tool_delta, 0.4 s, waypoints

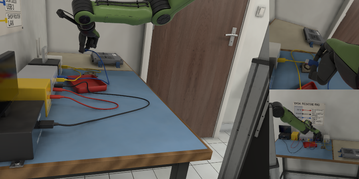R -201 146 855, -18 95 24, 23 -19 95, 4, tips 18 33 106, 18 59 109, 7 45 62, -10 43 56. Base. Camera 268, 3 33 95, 100 -10 0

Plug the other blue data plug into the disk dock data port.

R492491548500500498496t500504498i502490494m500500500r500499500 B500500500
